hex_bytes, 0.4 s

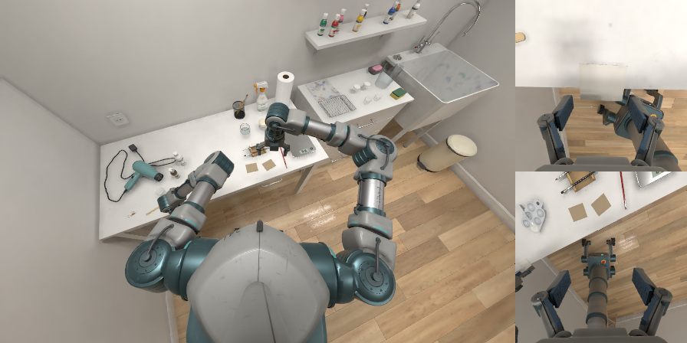R 62 628 393, 0 100 0, 100 0 -4, 96. L -402 955 222, -3 100 7, 94 0 34, 87. Base. Head 2 64. Camera 971, 0 90 44, 100 0 0

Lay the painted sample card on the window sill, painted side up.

8008008008008008000007EF7FE89A800800800172800800800800800
